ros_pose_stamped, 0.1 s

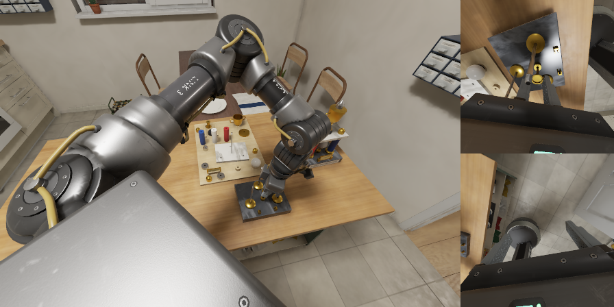R 527 -352 265, 0 0 -100, 0 -100 0, 110. L 430 163 95, -7 16 -98, -92 -38 1, 23. Base. Head 41 48. Camera 110 51 631, 51 44 -74, 65 -76 0
right_pose: {position: {x: 0.5274, y: -0.3522, z: 0.2647}, orientation: {x: -1.000, y: 0.000, z: 0.000, w: 0.000}}
right_gripper: {position: 0.1100}
left_pose: {position: {x: 0.4296, y: 0.1632, z: 0.0946}, orientation: {x: -0.828, y: 0.554, z: 0.074, w: 0.046}}
left_gripper: {position: 0.0227}
base: {forward: 0.0000, left: 0.0000, turn_left: 0.000}
head: {pan: 0.711, tilt: 0.834}

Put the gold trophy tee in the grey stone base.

right_pose: {position: {x: 0.5274, y: -0.3520, z: 0.2648}, orientation: {x: -1.000, y: 0.000, z: 0.000, w: 0.000}}
left_pose: {position: {x: 0.4291, y: 0.1639, z: 0.0920}, orientation: {x: -0.828, y: 0.554, z: 0.074, w: 0.046}}
left_gripper: {position: 0.0161}
